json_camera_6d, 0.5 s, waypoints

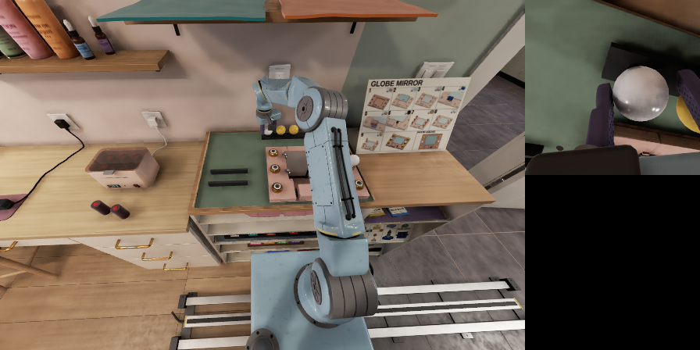R 6 -204 827, -1 62 78, 85 -41 34, 53. Base. Camera 576, 0 -62 -78
{"arm": {"position": [0.006, -0.204, 0.827], "rotation": [-0.530, -0.667, 0.524, 0.848, -0.409, 0.337], "gripper": 0.053}, "base": [0.000, 0.000, 0.000]}

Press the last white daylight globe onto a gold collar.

{"arm": {"position": [0.006, -0.205, 0.827], "rotation": [-0.529, -0.667, 0.524, 0.848, -0.409, 0.336], "gripper": 0.011}, "base": [0.000, 0.000, 0.000]}
